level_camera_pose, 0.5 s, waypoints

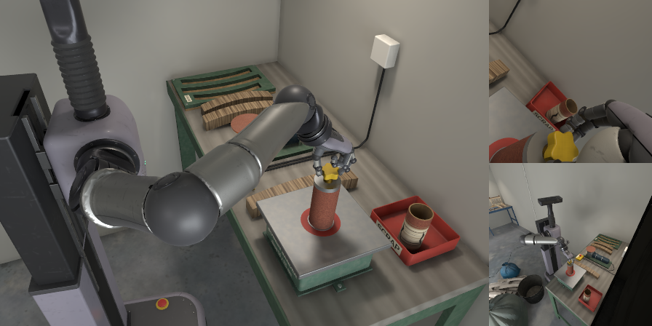R 175 537 622, -1 100 0, 97 1 25, 30, tips 13 18 104, 20 60 105, 4 61 105, -9 34 51. Base. Camera 803, 0 64 77, 100 0 0
R544634406499600500597501525030t500500500i500500500m500500500r500500500 B500500500

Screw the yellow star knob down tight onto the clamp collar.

R544634405500600500593500463015t503524492i498488497m501487496r500501497
